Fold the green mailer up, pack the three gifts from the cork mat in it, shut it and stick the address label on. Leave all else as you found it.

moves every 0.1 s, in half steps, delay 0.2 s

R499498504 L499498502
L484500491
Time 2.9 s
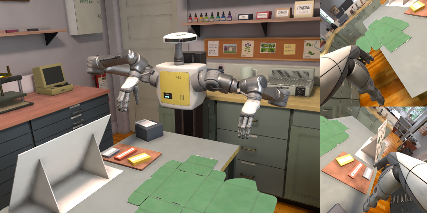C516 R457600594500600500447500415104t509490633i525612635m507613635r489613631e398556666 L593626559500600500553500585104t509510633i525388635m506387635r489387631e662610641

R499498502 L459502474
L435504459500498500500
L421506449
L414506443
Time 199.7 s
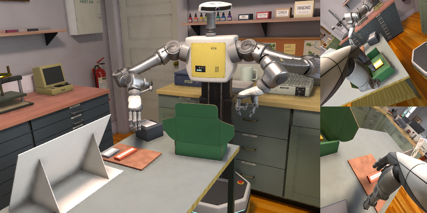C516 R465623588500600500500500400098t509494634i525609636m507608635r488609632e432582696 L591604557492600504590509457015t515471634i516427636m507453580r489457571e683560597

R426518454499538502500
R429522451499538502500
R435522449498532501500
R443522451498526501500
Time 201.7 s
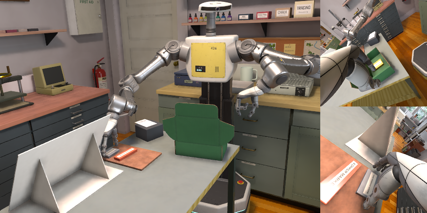C516 R430646566500600500452500413098t509494634i525609636m507608635r488609632e444591677 L591604557492600504590509457015t515471634i516427636m507453580r489457571e684560597

hold
Ri500499500m500499500r500499500
Rt501503500i500495500m500495500r500496500
hold
Ri500496500m500495500r500496500
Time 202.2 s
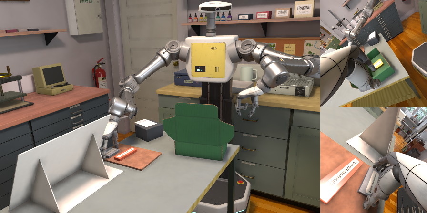C516 R430649566500600500452500412098t509494634i525609636m507608635r488609632e444591677 L591604557492600504590509457015t515471634i516427636m507453580r489457571e684560597

Rt500502500i500496500m500495500r500496500
Rt500503500i500496500m500495500r500496500
Ri500496500m500495500r500496500
Rt500502500i500496500m499500500r500496500
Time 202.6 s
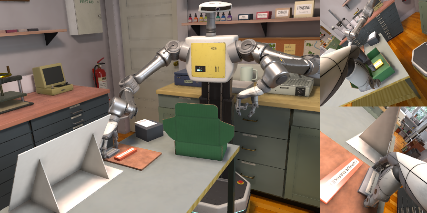C516 R430648566500600500452500412089t510497634i525602636m507602635r489604632e444591677 L591604557492600504590509457015t515471634i516427636m507453580r489457571e683560597

Rt500502500i500496500m500501500r500496500
Rt500498500i500501500m500500499r500495500
Rt500508501i500497501m500497500r500495500
Rt500518501i499492501m500494500r500498500
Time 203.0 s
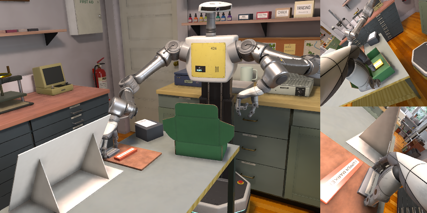C516 R430649566500600500452500412084t510499634i525598636m506600635r489598632e444591677 L591604557492600504590509457015t515471634i516427636m507453580r489457571e683560597

R499492502t501525500i499487500m500493500r500497500
R499466502t500523500
R501436502500498500500t500522500m500493500r500496500
R509416511500488500500t500522500i499488500
R521414522500478500500t500522500
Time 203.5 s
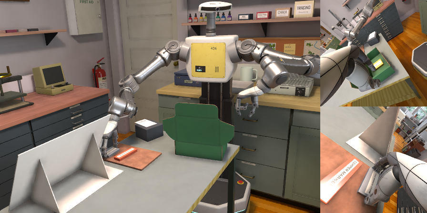C516 R430646565500600500452500413080t511502634i525597636m507598635r488598631e444590677 L591604557492600504590509457015t515471634i516427636m507453580r489457571e684560597

R537430539500470500500t500522500
R552452552500464500500t500522500
R563472557502462499500t500522500
R569480557502462499500t500522500i500488500e476480541
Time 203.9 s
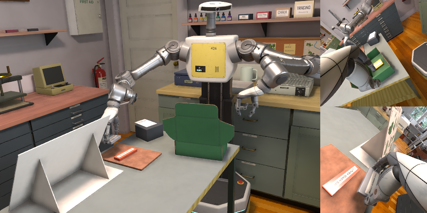C516 R434630569500600500464499407080t511502634i525597636m507598635r488598631e437583683 L591604557492600504590509457015t515471634i516427636m507453580r489457571e684560597

R575484552501460498500t500522500
R576486546501460498500t499522500
R580486541501462498500t499522500m500493499
R583486538501462498500t499522500
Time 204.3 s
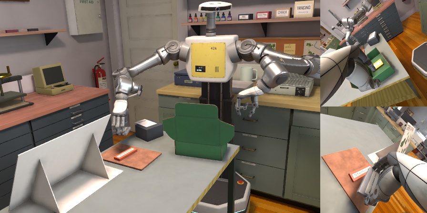C516 R448625581499600500492500400080t510501634i525597636m507598635r488598631e432580693 L591604557492600504590509457015t515471634i516427636m507453580r489457571e683560597

R583488536502460499500t499522500
R584488534502460499500t499522500
R585488530501462498500t499522500r500496500
R587488522501462498500t499522500
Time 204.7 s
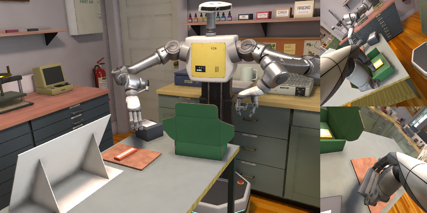C516 R465623588499600500520500402080t510501634i525597636m507597635r488597631e430578696 L591604557492600504590509457015t515471634i516427636m507453580r489457571e683560597

R589490510501460498500t499522500
R588494497501460498500t499522500
R586494482500460500500t499522500
R584496474500462500500t499522500
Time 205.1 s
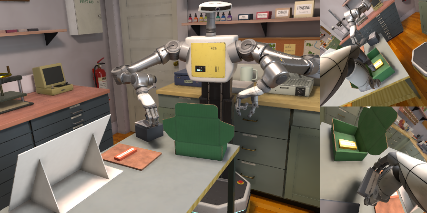C516 R481621592499600500543500410080t510501634i525597636m507597635r489597631e431577692 L591604557492600504590509457015t515471634i516427636m507453580r489457571e683560597

R583496469501462498500t499522500
R581498469501462498500t499522500
R578496468498462499500t499522500
R579496468498462499500t499522500
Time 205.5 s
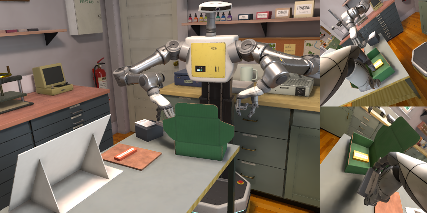C516 R502621587500600500570501428080t510501634i525597636m507597635r489597631e437577678 L591604557492600504590509457015t515471634i516427636m507453580r489457571e683560597

R579496468500462500500t499522500
R580498466500464500500t499522500
R582496465498474499500t499522500
R584498465498484499500t499522500
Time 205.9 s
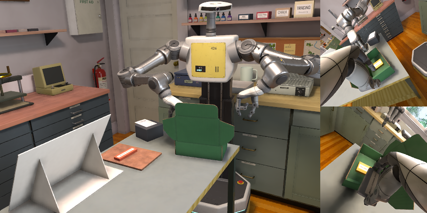C516 R519621579499600500587501451080t510501634i525597636m507597635r489597631e447575662 L591604557492600504590509457015t515471634i516427636m507453580r489457571e683560597

R579506468t499522500
R568520473500498500500t499522500e558506456
R540534484t499522500r501496500
R514542496498500499500t499522500
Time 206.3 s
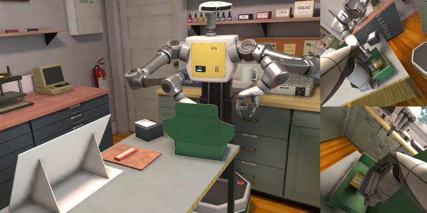C516 R536622571499600501593501464080t510501634i525597636m507597635r489597631e460576648 L591604557492600504590509457015t515471634i516427636m507453580r489457571e683560597

R499528502t499522500
R499510504t499522500
Rt499522500
Rt499522500
